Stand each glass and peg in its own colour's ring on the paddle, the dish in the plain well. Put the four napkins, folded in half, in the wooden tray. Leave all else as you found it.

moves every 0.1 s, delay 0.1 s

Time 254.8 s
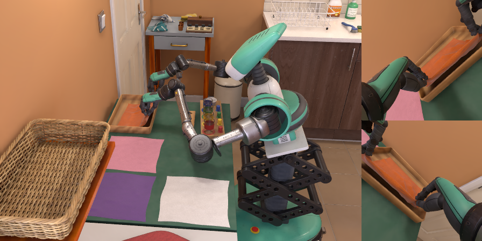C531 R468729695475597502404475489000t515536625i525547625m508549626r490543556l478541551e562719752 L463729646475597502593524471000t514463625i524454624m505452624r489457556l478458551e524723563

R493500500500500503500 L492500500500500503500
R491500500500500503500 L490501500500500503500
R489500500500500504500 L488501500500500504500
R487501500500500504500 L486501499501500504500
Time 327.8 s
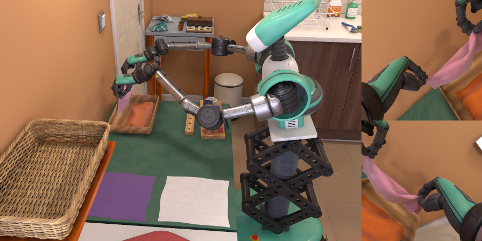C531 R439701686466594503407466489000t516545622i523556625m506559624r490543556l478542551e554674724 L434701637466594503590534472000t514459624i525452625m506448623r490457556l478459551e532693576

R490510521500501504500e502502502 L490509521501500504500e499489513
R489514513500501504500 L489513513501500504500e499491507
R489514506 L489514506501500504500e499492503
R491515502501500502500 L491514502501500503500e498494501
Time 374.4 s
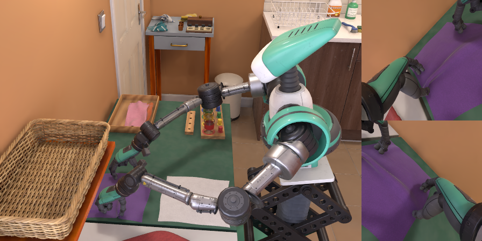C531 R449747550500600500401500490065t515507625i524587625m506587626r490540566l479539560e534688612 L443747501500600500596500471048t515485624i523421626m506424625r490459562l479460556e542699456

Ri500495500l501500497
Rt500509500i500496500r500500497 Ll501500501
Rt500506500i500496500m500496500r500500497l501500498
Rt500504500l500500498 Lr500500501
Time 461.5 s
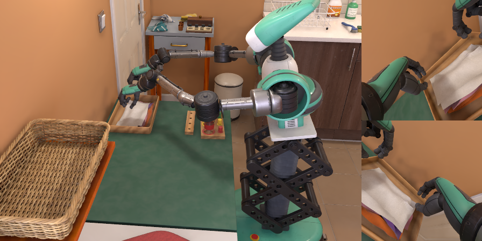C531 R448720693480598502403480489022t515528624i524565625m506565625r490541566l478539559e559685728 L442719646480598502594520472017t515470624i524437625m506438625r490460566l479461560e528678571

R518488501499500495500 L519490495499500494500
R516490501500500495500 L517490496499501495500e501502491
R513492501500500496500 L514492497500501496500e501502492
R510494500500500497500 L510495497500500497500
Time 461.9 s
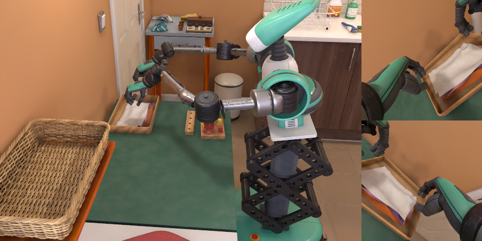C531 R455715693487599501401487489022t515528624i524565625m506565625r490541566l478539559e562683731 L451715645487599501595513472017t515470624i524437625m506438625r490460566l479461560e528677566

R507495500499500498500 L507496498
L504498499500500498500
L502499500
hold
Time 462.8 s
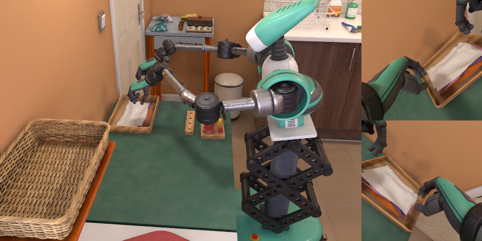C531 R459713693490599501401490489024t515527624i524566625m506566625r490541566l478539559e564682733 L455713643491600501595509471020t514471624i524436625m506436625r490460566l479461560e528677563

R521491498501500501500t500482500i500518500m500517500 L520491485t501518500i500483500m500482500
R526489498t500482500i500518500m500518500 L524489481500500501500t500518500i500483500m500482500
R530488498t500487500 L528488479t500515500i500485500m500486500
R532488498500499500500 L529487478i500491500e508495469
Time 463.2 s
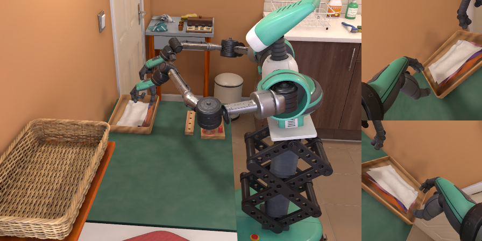C531 R467710693489599501401489490066t515507624i524588625m506587625r490541566l479539559e569681737 L462710638489599502595511471061t515491625i524415625m506414625r490460566l479461560e530677554

R532488498t500497500 L530487477499500500500m500496500
R531487497500500501500 L530486477499500501500
R531487497 L530487477
R532487497 L529487477500500500500
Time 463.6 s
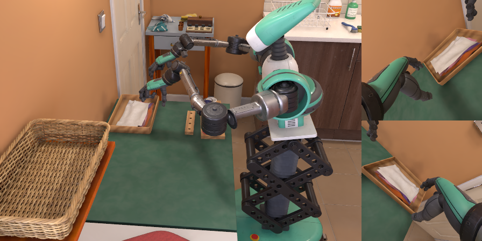C531 R480705692487599502401487489080t515499624i524594625m506594625r490541566l478539559e578679743 L474704628487599501595513472079t515500624i524406625m506406625r490460566l479461560e534676541

R532487498500500500500 L529487477500500500500
R532488498 L530487478
R531487498500499500500 L530488478499500500500e514492476
R528489498500499500500e520488508 L526489480e514491478
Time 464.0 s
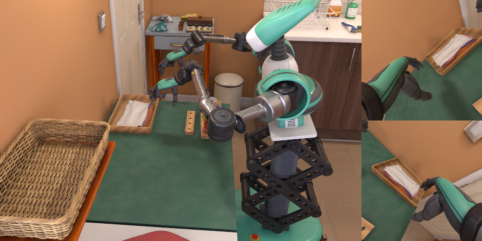C531 R493699691486599502402486489080t515499624i524594625m506594625r490541566l478539559e587676748 L487699619486599502595514472079t515500624i524406625m506406625r490460566l479461560e539675530

R523490498500500500500 L522490483499500500500
R517493498500500500500 L517492487500500500500
R512495499500500500500 L512495491
R506497500
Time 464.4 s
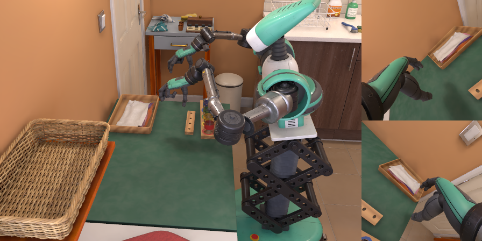C531 R503695690485599502402485489080t515499624i524594625m506594625r490541566l478539559e594672750 L496695612485599501595515472079t515500624i524406625m506406625r490460566l479461560e544672522

L501499499
hold
hold
hold
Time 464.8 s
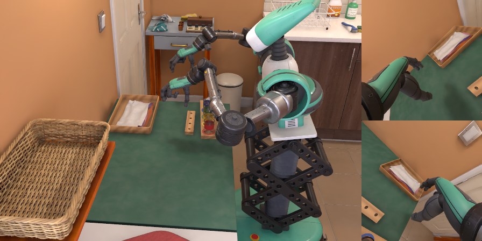C531 R505694690485599502402485489080t515499624i524594625m506594625r490541566l478539559e595672750 L498695611485599501595515472079t515500624i524406625m506406625r490460566l479461560e545672521

hold
hold
hold
hold
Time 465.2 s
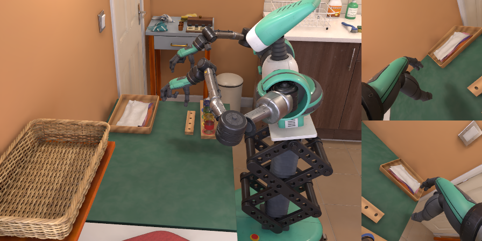C531 R505694690485599502402485489080t515499624i524594625m506594625r490541566l479539559e595672750 L498695611485599501595515472079t515500624i524406625m506406625r490460566l479461560e545672521

hold
hold
hold
hold
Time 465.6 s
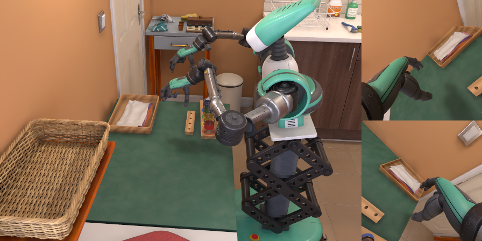C531 R505694690485599502402486489080t515499624i524594625m506594625r490541566l478539559e595672750 L497695611485599501595515472079t515500624i524406625m506406625r490460566l479461560e545672521

done
